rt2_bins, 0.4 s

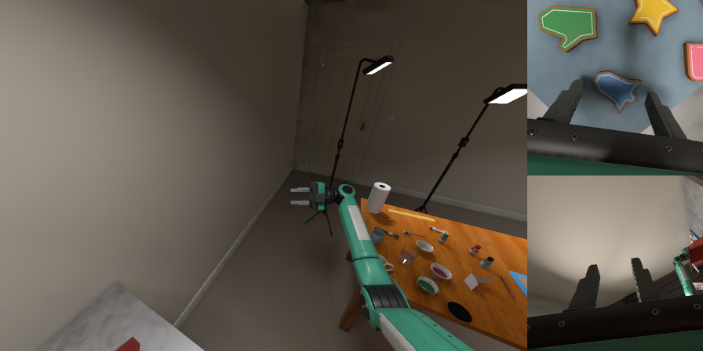R 694 -191 1303, 7 100 -1, -43 3 -90, 40. L 75 824 909, -4 26 -97, 99 13 -1, 78. Base. Camera 143 -8 1752, 85 -9 -52, -11 -99 0

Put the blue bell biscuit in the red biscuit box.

0 128 128 128 128 128 128 162 128 128 121 128 128 128 74 128 128 128
